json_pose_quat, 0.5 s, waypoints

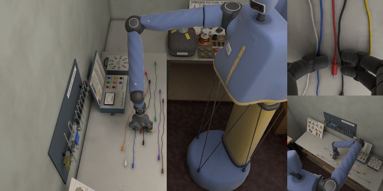R 679 -29 804, 0 0 -100, -95 31 0, 22, tips 0 -23 159, 15 21 160, -15 22 159. Base. Camera 898 1048 2503, -14 -62 -77, -97 24 -2
{"arm": {"position": [0.679, -0.029, 0.804], "rotation": [0.001, 0.588, -0.809, -0.002], "gripper": 0.022, "thumb": [0.000, -0.023, 0.159], "index": [0.015, 0.021, 0.160], "middle": [-0.015, 0.022, 0.159]}, "base": [0.000, 0.000, 0.000]}

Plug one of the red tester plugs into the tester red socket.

{"arm": {"index": [0.015, 0.022, 0.160], "middle": [-0.015, 0.022, 0.161]}}
